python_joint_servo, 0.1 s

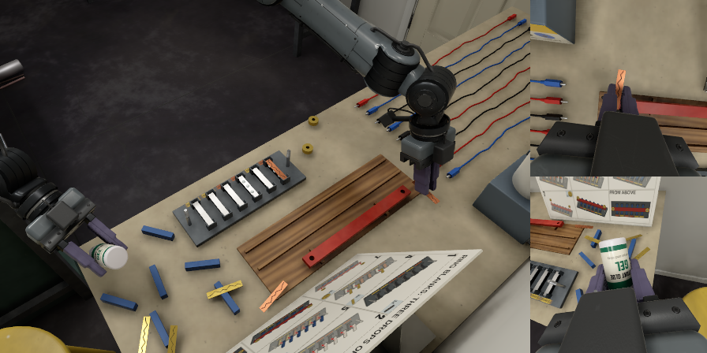R joints -22 49 -30 98 3 3 32, 374 -271 110, 73 43 -53, 51 -86 0, 38. L joints 3 -9 21 82 8 -62 -26, 489 332 62, 34 3 -94, 8 -100 0, 11. Torso joints 757. Base. Camera 747 -177 710, -53 28 -80, 47 88 0
right.servo_j([-0.388, 0.858, -0.527, 1.711, 0.056, 0.049, 0.561])
right.gripper.move(0.038)
left.servo_j([0.056, -0.162, 0.372, 1.423, 0.139, -1.074, -0.449])
left.gripper.move(0.011)
torso.move(0.757)
base.move(0.000, 0.000, 0.000)

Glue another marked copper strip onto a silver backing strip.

right.servo_j([-0.388, 0.857, -0.527, 1.711, 0.058, 0.049, 0.560])
right.gripper.move(0.030)
left.servo_j([-0.065, -0.196, 0.240, 1.533, 0.224, -1.062, -0.412])
left.gripper.move(0.000)
